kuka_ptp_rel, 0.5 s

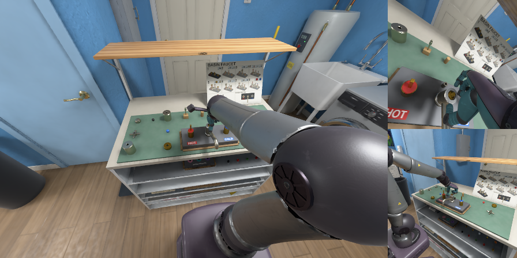R joints 23 -1 25 115 -19 31 29, 489 -3 106, 0 0 -100, 97 -25 0, 29, tips 16 16 107, 16 77 108, 6 44 74, -10 40 66, -22 39 59. Torso joints 553. Base. Head -7 46. Camera 21 143 580, 69 -9 -72, -13 -99 0

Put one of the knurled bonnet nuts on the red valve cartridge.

PTP_REL {A1 -0.21, A2 -2.20, A3 -0.86, A4 -3.78, A5 4.23, A6 5.32, A7 -4.41}
GRIP(29.4)
